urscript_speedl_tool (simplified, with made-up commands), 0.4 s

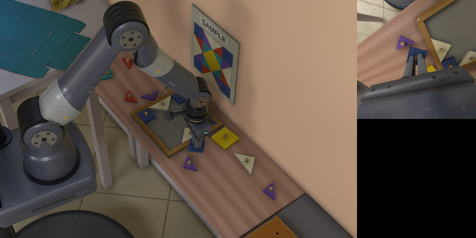R 41 1432 1146, 1 100 0, -40 0 92, 9. Base. Camera 1496, -1 76 65, 100 1 0

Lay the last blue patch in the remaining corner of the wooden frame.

speedl(in_tool([0.056, 0.073, 0.001, 0.00, 0.00, -0.71]), a=5)
rq_move(254)
set_base([0.000, 0.000, 0.000])
